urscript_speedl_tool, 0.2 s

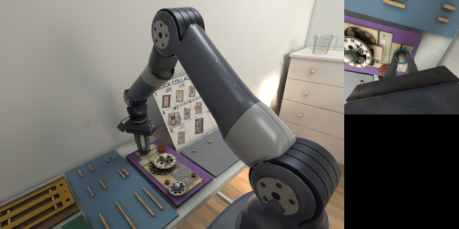R -154 485 665, 0 100 0, -94 0 34, 28. Base. Camera 537, -3 46 89, 100 7 0

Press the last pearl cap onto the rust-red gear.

speedl(in_tool([-0.007, -0.026, -0.082, 0.00, 0.00, 0.00]), a=5)
rq_move(191)
set_base([0.000, 0.000, 0.00])
